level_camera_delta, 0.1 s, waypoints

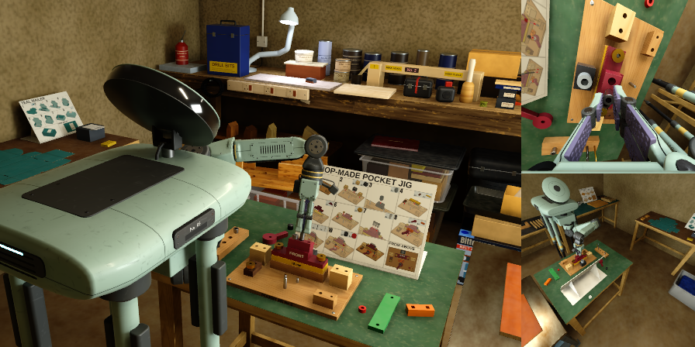R 145 687 1330, -12 97 -23, -21 -25 -95, 16. Base. Camera 1691, 1 36 93, 100 -2 0

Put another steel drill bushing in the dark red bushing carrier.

R500503498500501500484 B500500500
